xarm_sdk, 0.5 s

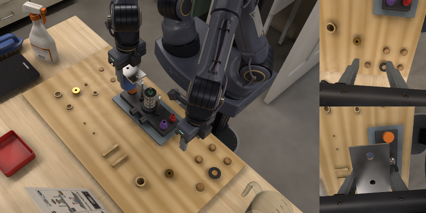R 437 -37 229, -1 0 -100, -100 -1 1, 54. L 438 253 187, 0 0 -100, -100 0 0, 53. Base. Camera 873 507 1014, -44 -39 -81, -73 68 6
right.set_servo_cartesian([436.6, -36.9, 228.7, 179.6, 0.2, -89.4])
right.set_gripper_position(415)
left.set_servo_cartesian([438.0, 252.8, 187.2, -179.8, -0.1, -89.9])
left.set_gripper_position(408)
base.move(0.0, 0.0, 0.0)

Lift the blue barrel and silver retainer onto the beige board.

right.set_servo_cartesian([503.8, -96.2, 135.0, 179.8, 0.1, -89.4])
right.set_gripper_position(338)
left.set_servo_cartesian([438.0, 252.6, 187.2, -179.8, -0.1, -89.9])
base.move(0.1, 0.0, 0.0)
